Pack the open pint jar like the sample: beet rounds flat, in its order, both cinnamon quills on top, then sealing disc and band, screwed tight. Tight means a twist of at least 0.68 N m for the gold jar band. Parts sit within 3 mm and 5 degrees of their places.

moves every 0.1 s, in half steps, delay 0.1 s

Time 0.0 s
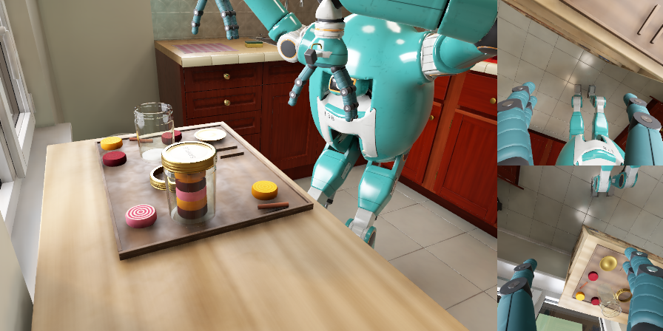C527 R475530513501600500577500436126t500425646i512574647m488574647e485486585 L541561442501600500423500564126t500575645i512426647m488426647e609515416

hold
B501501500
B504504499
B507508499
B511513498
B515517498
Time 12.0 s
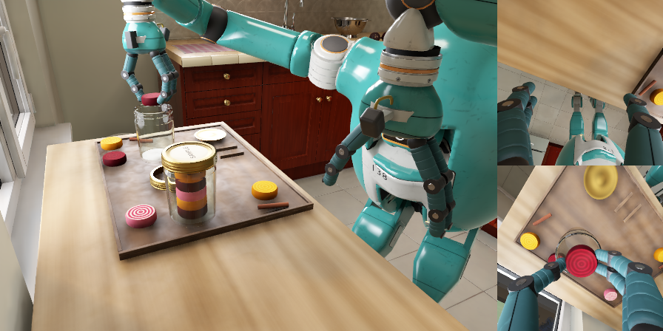C527 R449555436505600498594494467038t500473645i512529646m488529646e476524500 L543561346501600500429500570126t500575645i512426647m488426647e609515315

R496512503
hold
hold
Rt500510497i500492498m500492498
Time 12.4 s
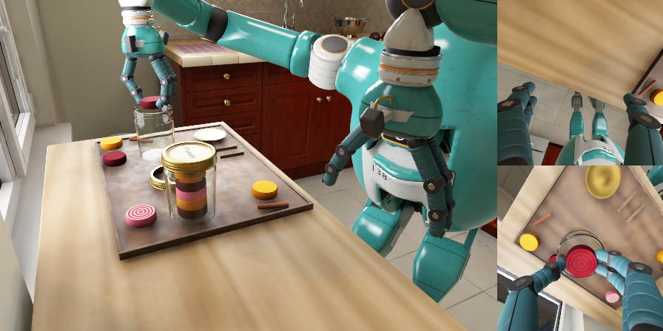C527 R448557437505600498594494467038t500473645i512529646m488529646e476524501 L543561346501600500429500570126t500575645i512426647m488426647e609515315

Rt500504499i500497499m500497499
Rt500499500i500501500m500501500
Rt500498500i500502500m500502500
Rt500497500i500503500m500503500
Rt500496500i500504500m500504500
Rt500490500i500508500m500508500
Rt500492500i500506500m500506500
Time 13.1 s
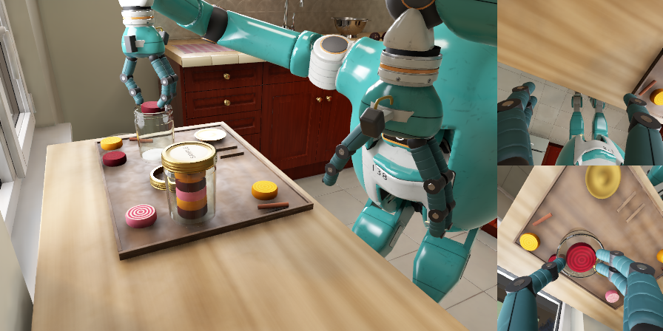C527 R448557437505600498594494467045t500469645i512532646m488532646e476524501 L543561346501600500429500570126t500575645i512426647m488426647e609515315

hold
hold
hold
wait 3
R504482497
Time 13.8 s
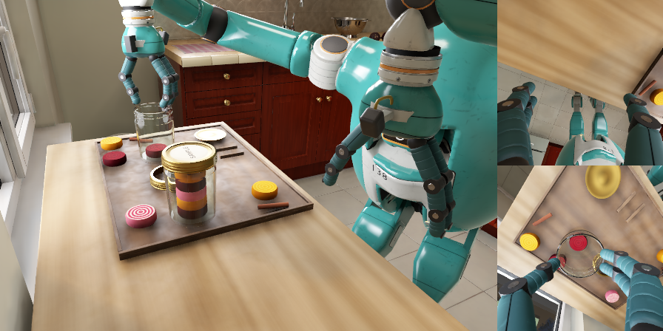C527 R448557437505600498594494467059t500461645i512538646m488538646e476524501 L543561346501600500429500570126t500575645i512426647m488426647e609515315

R509466492
R531464478
R554474464500498500500e494492481
R573492452500496502500e497486482
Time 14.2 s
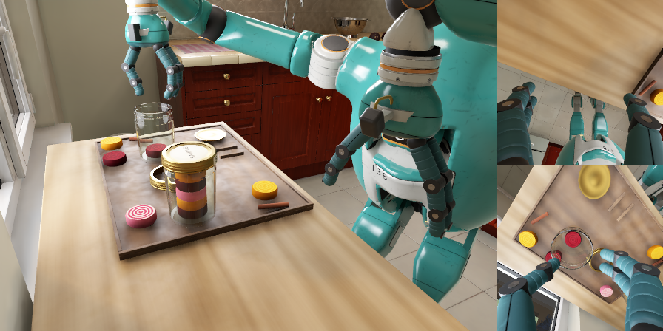C527 R453551433505600498594495467059t500461645i512538646m488538646e475524498 L543561346501600500429500570126t500575645i512426647m488426647e609515315

R583510444
R585522444500498502500
R583528444500496502500
R583532444
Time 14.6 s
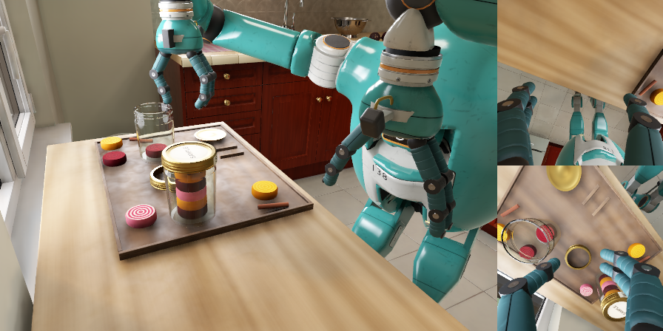C527 R471553422503600499595497469059t500461645i512538646m488538646e474523493 L543561346501600500429500570126t500575645i512426647m488426647e609515315

R581534444500496500500
R579538445e487514439
R579540445500496500500e493500438
R578544447500496502500e494500436
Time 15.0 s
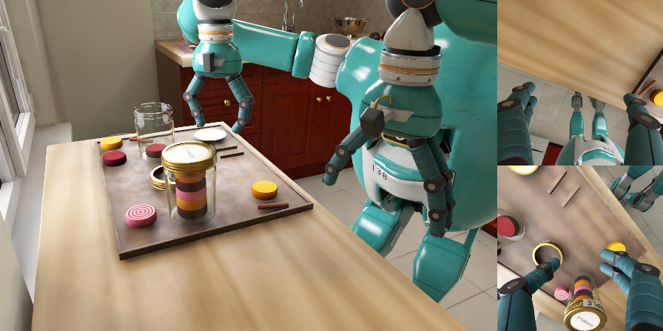C527 R489561410502600500596498472059t500461645i512538646m488538646e471527481 L543561346501600500429500570126t500575645i512426647m488426647e609515315

R574546450e496508432
R567548455498498500500
R558548461498496500500
R542546472
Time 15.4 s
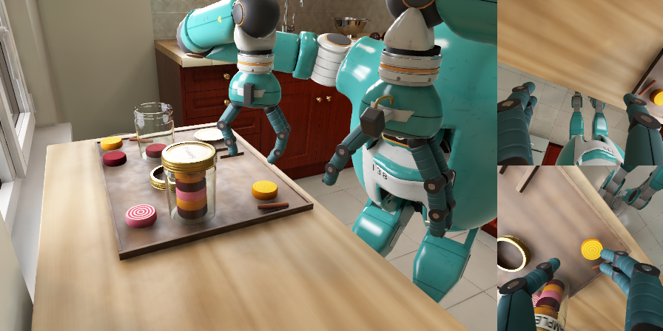C527 R505572400500600500597500474059t500461645i512538646m488538646e470528466 L543561346501600500429500570126t500575645i512426647m488426647e609515315

R525540483500500500500
R511530494500500500500
R502518498
R500508500
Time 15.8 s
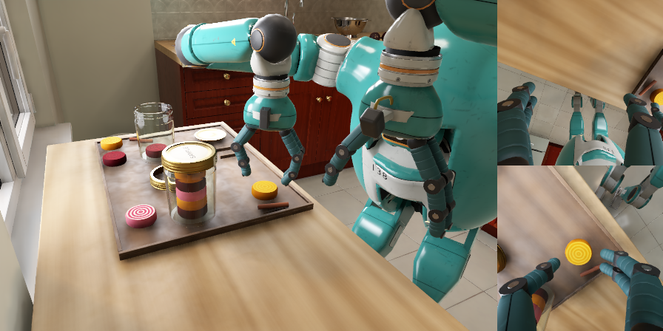C527 R510579397500600500597500475059t500461645i512538646m488538646e470533459 L543561346501600500429500570126t500575645i512426647m488426647e609515315

hold
hold
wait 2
R496510503500492500500
R495522505500486500500
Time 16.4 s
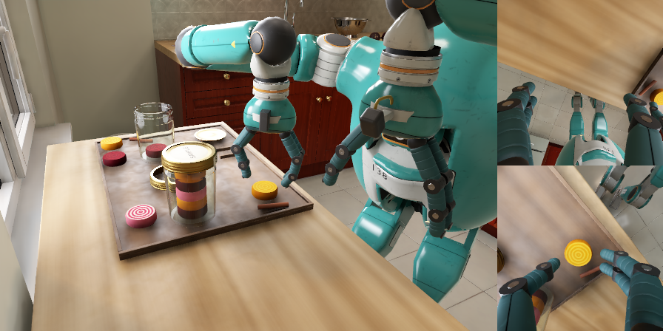C527 R510580397500600500597500475059t500461645i512538646m488538646e470533459 L543561346501600500429500570126t500575645i512426647m488426647e609515315

R497528505500488500500
R498528502500492500500t500504500i500496500m500496500
R500522500t500506500
R502514498t500503500i500497500m500497500
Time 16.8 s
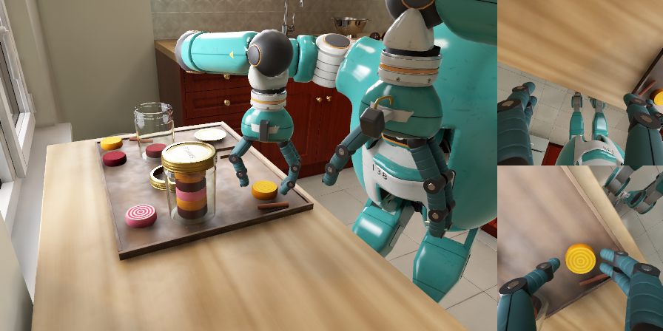C527 R509585398500600500599500483058t500462645i512537646m488537646e470536460 L543561346501600500429500570126t500575645i512426647m488426647e609515315

R500506500t500507499i500495499m500495499
Rt500514497i500489498m500489498
R500500500t500499500i500499500m500499500
Rt500498501i500498501m500501501
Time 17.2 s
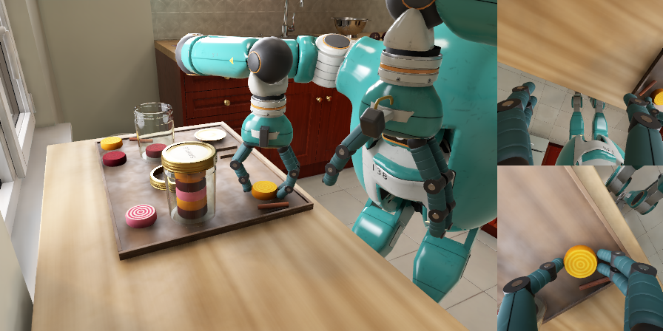C527 R509587398500600500599500483044t500470644i512531646m488531646e469537460 L543561346501600500429500570126t500575645i512426647m488426647e609515315

Rt500507499i500495500m500495500
Rt500519495i500486497m500486497
Rt500527491i500481495m500480495
Rt500524492i500481495
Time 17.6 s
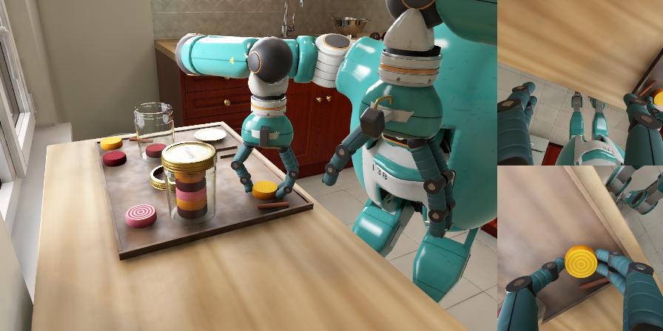C527 R509587397500600500599500483041t500472645i512529646m488530646e470537460 L543561346501600500429500570126t500575645i512426647m488426647e609515315

Ri500480494m500481495
Rt500520493i500481495m500482496
Rt500519494i500483496m500483496
Rt500518494i500484496m500485496
R500496500t500516495i500485496m500486496
R498482502i500486497m500487497
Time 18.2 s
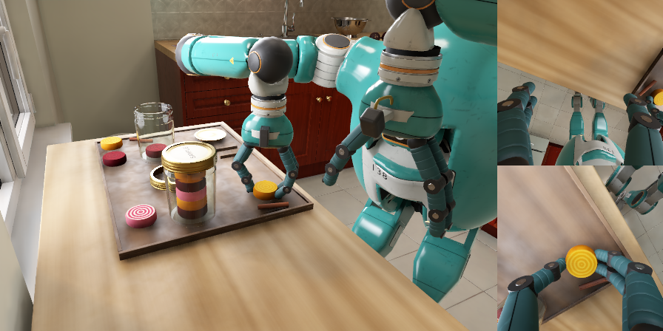C527 R509587397500600500599500483037t500473645i512528646m488528646e470537460 L543561346501600500429500570126t500575645i512426647m488426647e609515315

R493464505t500515496i500487497
R478446514500500498500m500488497
R462436525499500496500t500515496
R444434537499500494500t500515496e502462565
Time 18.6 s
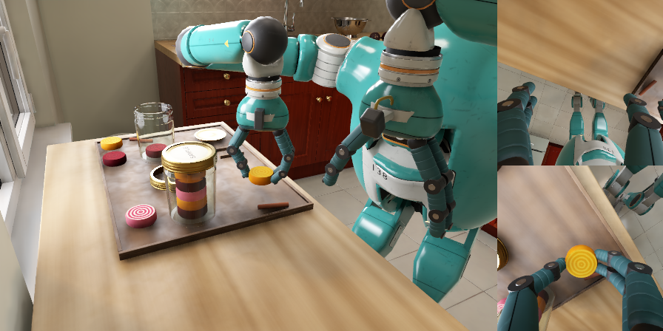C527 R506578400501600500599499483038t500473645i512528646m488528646e469534463 L543561346501600500429500570126t500575645i512426647m488426647e609515315

R433438545499498494500t500514496i500488497
R428444550499500496500
R422450551501500496500m500489498
R420454553501500494500
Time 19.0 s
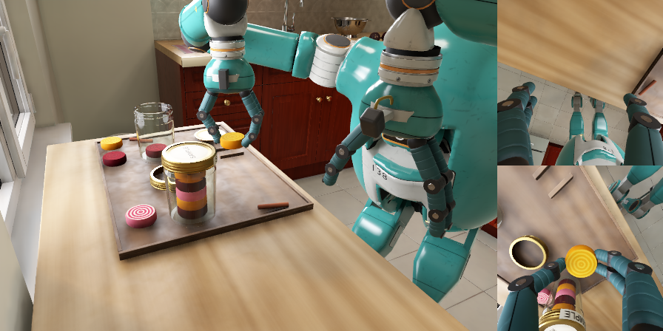C527 R491565409505600499599495484038t500473645i512528646m488528646e470527478 L543561346501600500429500570126t500575645i512426647m488426647e609515315

R420456553499500494500i500489497
R420460553499500496500
R419464556501500496500
R417468556501500496500
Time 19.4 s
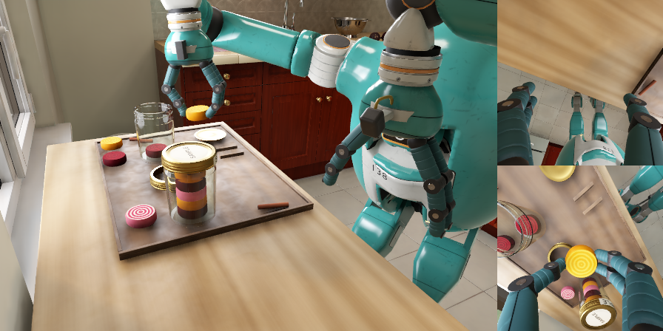C527 R473555421510600498598490484038t500473645i512528646m488528646e473524490 L543561346501600500429500570126t500575645i512426647m488426647e609515315

R417472556499500496500e511488524
R422480551499500496500e510488519
R431490545500500498500t500513496m500490497
R448506536502500498500
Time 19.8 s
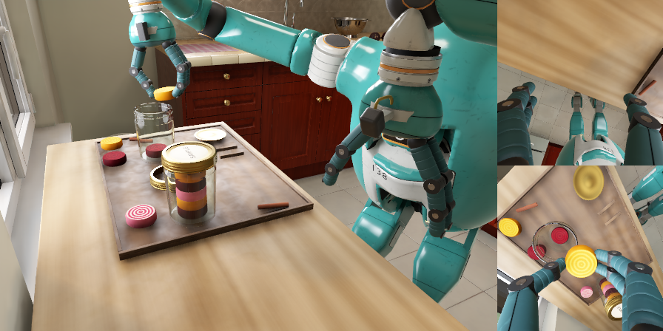C527 R455550432514599497598486484038t500473645i512528646m488528646e475522496 L543561346501600500429500570126t500575645i512426647m488426647e609515315

R466518525
R482520511
R494514503
R500508500
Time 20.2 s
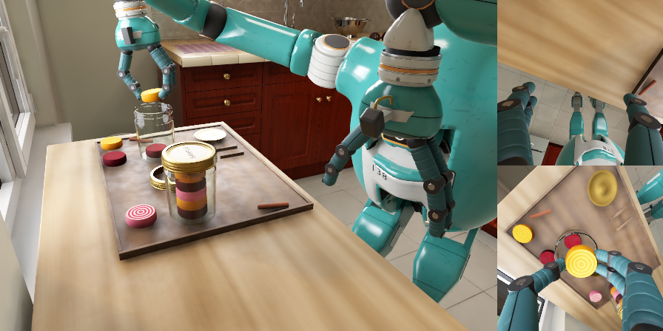C527 R449553437515599498598485484038t500473645i512528646m488528646e476522498 L543561346501600500429500570126t500575645i512426647m488426647e609515315

hold
hold
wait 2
R496508499
R494514499
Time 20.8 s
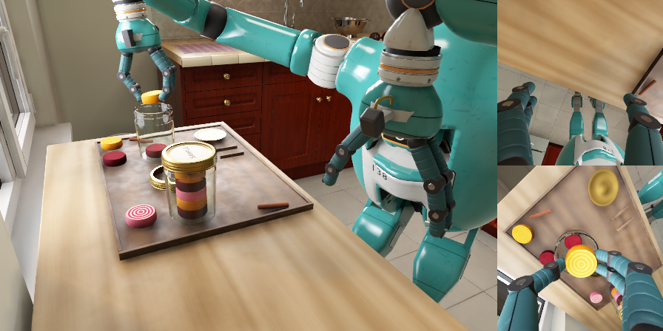C527 R449554436514599498598485484038t500473645i512528646m488528646e476522498 L543561346501600500429500570126t500575645i512426647m488426647e609515315

R496512499
R498506500
hold
Rt500511497i500491498m500492498
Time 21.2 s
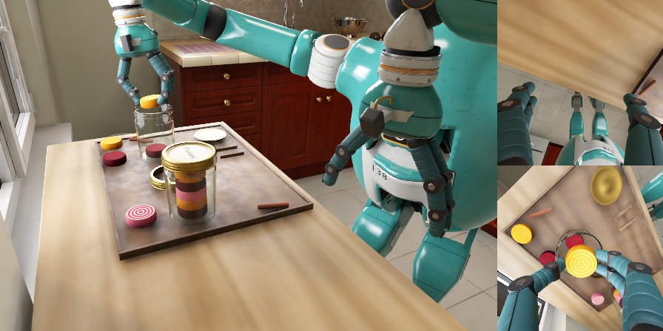C527 R448556436515599498598485484038t500473645i512528646m488528646e476523498 L543561346501600500429500570126t500575645i512426647m488426647e609515315

Rt500504499i500497499m500497499
Rt500499500i500501500m500501500
Rt500498500i500502500m500502500
Rt500497500i500503500m500503500
Rt500496500i500504500m500504500
Rt500490500i500508500m500508500
Rt500492500i500506500m500506500
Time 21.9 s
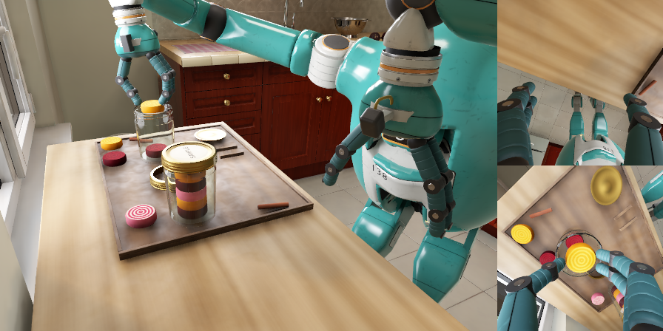C527 R448556436515599498598485484046t500469645i512532646m488532646e476523498 L543561346501600500429500570126t500575645i512426647m488426647e609515315

hold
Ri500502500
hold
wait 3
R500494498
